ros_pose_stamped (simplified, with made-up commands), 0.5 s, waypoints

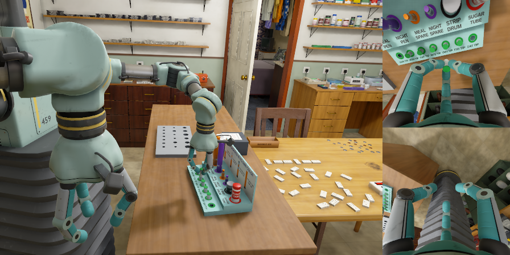R 391 -322 302, 1 0 -100, -95 -32 -1, 43, tips 0 -29 147, 26 15 147, -25 15 146. L 504 182 110, -1 0 -100, 61 -79 -1, 9, tips 0 13 145, 10 -6 145, -11 -7 145. Base. Camera 579 -617 592, -14 92 -37, 98 17 4
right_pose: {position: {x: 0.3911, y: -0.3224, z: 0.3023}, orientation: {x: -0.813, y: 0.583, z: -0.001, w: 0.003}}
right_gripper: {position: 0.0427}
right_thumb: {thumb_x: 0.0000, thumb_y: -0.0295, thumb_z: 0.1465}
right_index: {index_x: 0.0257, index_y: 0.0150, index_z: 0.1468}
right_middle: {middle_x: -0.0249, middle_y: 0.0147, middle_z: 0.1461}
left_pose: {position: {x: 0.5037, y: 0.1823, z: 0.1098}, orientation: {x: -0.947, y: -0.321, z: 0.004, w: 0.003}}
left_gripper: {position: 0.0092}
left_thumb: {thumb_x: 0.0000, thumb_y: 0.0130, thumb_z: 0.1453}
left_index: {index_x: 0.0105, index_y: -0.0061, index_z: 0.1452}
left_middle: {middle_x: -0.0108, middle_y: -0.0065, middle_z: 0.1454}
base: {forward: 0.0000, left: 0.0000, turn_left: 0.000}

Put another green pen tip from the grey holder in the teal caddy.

right_pose: {position: {x: 0.3911, y: -0.3231, z: 0.3021}, orientation: {x: -0.813, y: 0.582, z: 0.002, w: 0.000}}
right_gripper: {position: 0.0438}
right_thumb: {thumb_x: 0.0000, thumb_y: -0.0292, thumb_z: 0.1465}
right_index: {index_x: 0.0256, index_y: 0.0148, index_z: 0.1460}
right_middle: {middle_x: -0.0250, middle_y: 0.0149, middle_z: 0.1461}
left_pose: {position: {x: 0.5517, y: 0.1143, z: 0.0681}, orientation: {x: -0.948, y: -0.317, z: -0.006, w: -0.001}}
left_gripper: {position: 0.0000}
left_thumb: {thumb_x: 0.0000, thumb_y: 0.0087, thumb_z: 0.1431}
left_index: {index_x: 0.0046, index_y: -0.0029, index_z: 0.1421}
left_middle: {middle_x: -0.0049, middle_y: -0.0031, middle_z: 0.1422}
base: {forward: -0.0001, left: 0.0002, turn_left: 0.000}
